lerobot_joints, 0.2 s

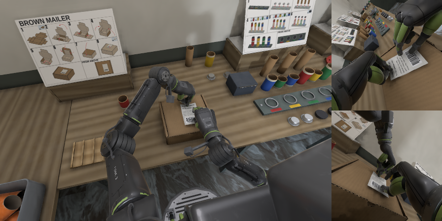R joints 9 8 -53 127 -50 -75 48, 435 -19 111, 67 -2 -74, 74 -1 67, 9, tips 15 30 125, 15 65 126, 6 43 74, -10 40 66, -21 39 60. L joints 62 17 -52 75 83 -78 -46, 524 -6 97, 4 -6 -100, 2 100 -6, 0, tips 15 -49 117, 26 -49 125, 6 -37 118, -10 -42 60, -21 -40 55. Torso joints 382. Base. Camera 82 173 686, 58 -10 -81, -21 -98 -3
{"right_j1.pos": 9.2, "right_j2.pos": 7.5, "right_j3.pos": -53.0, "right_j4.pos": 127.4, "right_j5.pos": -49.6, "right_j6.pos": -75.0, "right_j7.pos": 47.5, "right_grip.pos": 10, "right_thumb_x.pos": 15.4, "right_thumb_y.pos": 29.6, "right_thumb_z.pos": 124.7, "right_index_x.pos": 15.1, "right_index_y.pos": 64.5, "right_index_z.pos": 125.8, "right_middle_x.pos": 6.4, "right_middle_y.pos": 43.3, "right_middle_z.pos": 73.8, "right_ring_x.pos": -9.9, "right_ring_y.pos": 40.3, "right_ring_z.pos": 66.0, "right_little_x.pos": -21.1, "right_little_y.pos": 39.4, "right_little_z.pos": 59.5, "left_j1.pos": 62.3, "left_j2.pos": 16.6, "left_j3.pos": -52.4, "left_j4.pos": 75.4, "left_j5.pos": 83.0, "left_j6.pos": -77.8, "left_j7.pos": -46.3, "left_grip.pos": 0, "left_thumb_x.pos": 15.5, "left_thumb_y.pos": -48.9, "left_thumb_z.pos": 116.8, "left_index_x.pos": 25.8, "left_index_y.pos": -49.5, "left_index_z.pos": 125.4, "left_middle_x.pos": 5.5, "left_middle_y.pos": -36.8, "left_middle_z.pos": 118.2, "left_ring_x.pos": -10.2, "left_ring_y.pos": -41.5, "left_ring_z.pos": 60.1, "left_little_x.pos": -21.3, "left_little_y.pos": -39.7, "left_little_z.pos": 54.8, "t1.pos": 381.7, "forward.pos": 0.0, "left.pos": 0.0, "turn_left.pos": 0.0}

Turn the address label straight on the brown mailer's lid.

{"right_j1.pos": 8.9, "right_j2.pos": 8.2, "right_j3.pos": -52.7, "right_j4.pos": 127.6, "right_j5.pos": -49.3, "right_j6.pos": -74.6, "right_j7.pos": 47.9, "right_grip.pos": 10, "right_thumb_x.pos": 15.2, "right_thumb_y.pos": 29.7, "right_thumb_z.pos": 124.7, "right_index_x.pos": 14.9, "right_index_y.pos": 64.9, "right_index_z.pos": 125.7, "right_middle_x.pos": 6.3, "right_middle_y.pos": 43.4, "right_middle_z.pos": 73.8, "right_ring_x.pos": -9.9, "right_ring_y.pos": 40.2, "right_ring_z.pos": 65.6, "right_little_x.pos": -20.9, "right_little_y.pos": 39.4, "right_little_z.pos": 59.6, "left_j1.pos": 61.7, "left_j2.pos": 16.6, "left_j3.pos": -53.0, "left_j4.pos": 75.1, "left_j5.pos": 82.6, "left_j6.pos": -77.8, "left_j7.pos": -46.6, "left_grip.pos": 0, "left_thumb_x.pos": 10.0, "left_thumb_y.pos": -43.0, "left_thumb_z.pos": 118.1, "left_index_x.pos": 29.0, "left_index_y.pos": -56.0, "left_index_z.pos": 127.3, "left_middle_x.pos": -0.6, "left_middle_y.pos": -50.6, "left_middle_z.pos": 126.8, "left_ring_x.pos": -10.6, "left_ring_y.pos": -41.3, "left_ring_z.pos": 59.2, "left_little_x.pos": -20.8, "left_little_y.pos": -39.7, "left_little_z.pos": 54.9, "t1.pos": 381.4, "forward.pos": 0.0, "left.pos": -0.1, "turn_left.pos": 0.0}
